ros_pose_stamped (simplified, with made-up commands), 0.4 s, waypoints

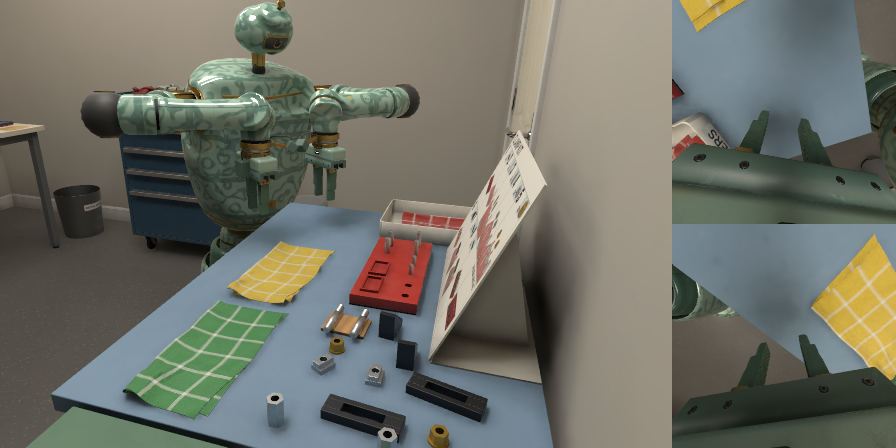R 453 -188 85, -1 0 -100, 100 0 -1, 42. L 454 1 84, 1 -1 -100, -100 1 -1, 42. Base. Camera 1359 -670 430, -74 58 -36, 61 79 2
right_pose: {position: {x: 0.4527, y: -0.1885, z: 0.0851}, orientation: {x: -0.708, y: -0.706, z: 0.003, w: 0.004}}
right_gripper: {position: 0.0417}
left_pose: {position: {x: 0.4536, y: 0.0011, z: 0.0844}, orientation: {x: 0.704, y: -0.710, z: 0.005, w: 0.000}}
left_gripper: {position: 0.0417}
base: {forward: 0.0000, left: 0.0000, turn_left: 0.000}

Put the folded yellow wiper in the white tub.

right_pose: {position: {x: 0.4528, y: -0.1883, z: 0.0850}, orientation: {x: -0.708, y: -0.706, z: 0.003, w: 0.004}}
left_pose: {position: {x: 0.4530, y: 0.0003, z: 0.0839}, orientation: {x: 0.702, y: -0.712, z: 0.003, w: -0.003}}
base: {forward: 0.0112, left: -0.1146, turn_left: 0.150}
